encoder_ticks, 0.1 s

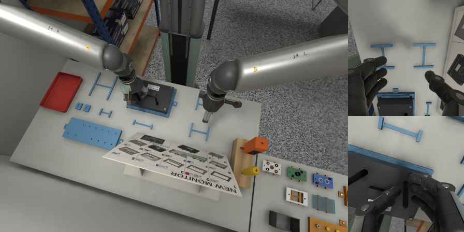R joints 81 19 -128 116 -54 -25 -110, 324 -98 85, 0 1 -100, 36 -93 -1, 16, tips 0 -18 145, 23 16 147, 0 15 147, -23 15 146. L joints 84 47 -125 126 -60 -25 -23, 330 226 130, -1 0 -100, 99 -11 -1, 69, tips 0 44 145, 23 -43 147, 0 -43 147, -23 -43 147. Torso joints 925. Base. Camera 621 170 789, -33 -11 -94, -26 96 -2
2972,2270,586,3371,1431,1763,797,16,0,-18,145,23,16,147,0,15,147,-23,15,146,3009,2585,629,3486,1371,1765,1790,69,0,44,145,23,-43,147,0,-43,147,-23,-43,147,925,0,0,2048

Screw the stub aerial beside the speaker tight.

2972,2270,587,3371,1431,1763,798,7,0,-14,145,23,11,147,0,11,147,-23,11,146,3009,2585,629,3486,1371,1765,1790,69,0,44,145,23,-42,147,0,-43,147,-23,-43,147,925,0,0,2048
